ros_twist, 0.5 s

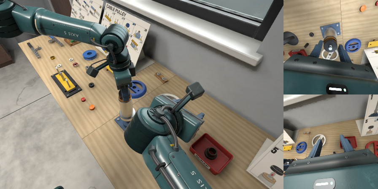R 522 -230 292, 82 -7 -57, -9 -100 -2, 58. L 509 6 221, 0 0 -100, 58 81 0, 51. Base. Camera 242 -299 654, 51 42 -75, 61 -79 -3

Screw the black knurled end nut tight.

right_twist: {linear: {x: 0.000, y: 0.000, z: 0.000}, angular: {x: 0.00, y: 0.00, z: 0.00}}
right_gripper: {position: 0.058}
left_twist: {linear: {x: 0.000, y: 0.000, z: 0.000}, angular: {x: 0.02, y: 0.01, z: 1.64}}
left_gripper: {position: 0.051}
cmd_vel: {linear: {x: 0.000, y: 0.000}, angular: {z: 0.000}}
